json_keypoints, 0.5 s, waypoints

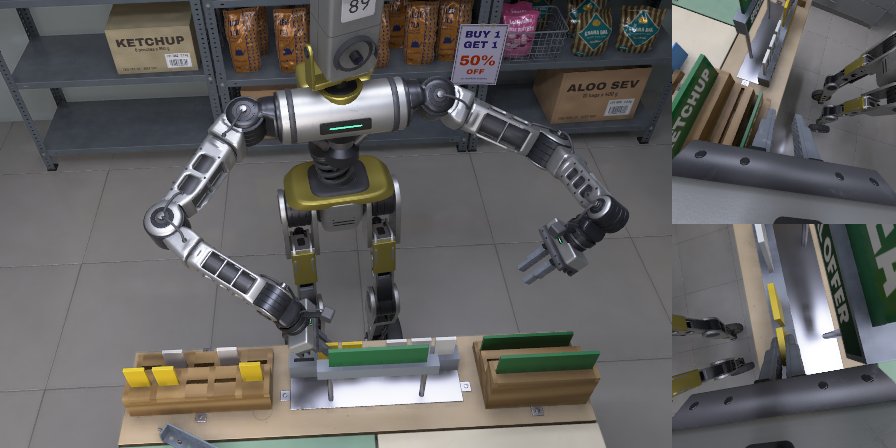R 479 -110 96, 6 49 -87, 99 -12 0, 7. L 452 334 229, -1 -64 -77, -100 2 0, 24. Base. Camera 1230 -187 1322, -67 9 -74, 16 99 -2
{"right": {"points": [471.4, -168.9, 200.6, 465.7, -108.2, 96.4, 492.6, -111.6, 96.5]}, "left": {"points": [453.2, 411.4, 320.6, 429.7, 334.7, 228.7, 473.9, 333.8, 228.7]}, "base": [0.0, 0.0, 0.000]}

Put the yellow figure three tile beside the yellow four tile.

{"right": {"points": [471.4, -168.8, 200.7, 457.3, -107.2, 96.4, 501.0, -112.6, 96.5]}, "base": [-0.2, 0.0, 0.000]}
